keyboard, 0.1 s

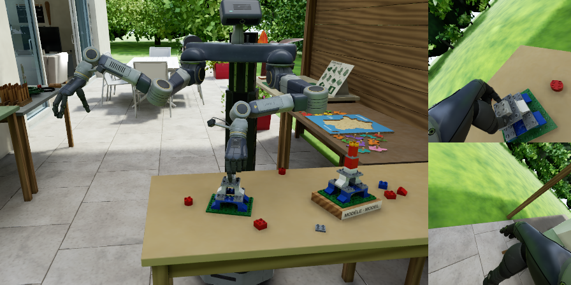R -554 335 1299, 0 100 0, -65 0 -76, 96, tips 15 -12 123, 21 106 124, 4 106 125, -13 107 122, -28 104 102. L 62 512 1088, 0 100 0, 16 0 99, 16, tips 14 -24 124, 15 -66 126, 6 -45 63, -10 -43 56, -22 -42 51. Base. Camera 632, 0 33 94, 100 0 0

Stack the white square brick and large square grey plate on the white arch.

L> z2 thumb 0 1 0 index 0 -1 0
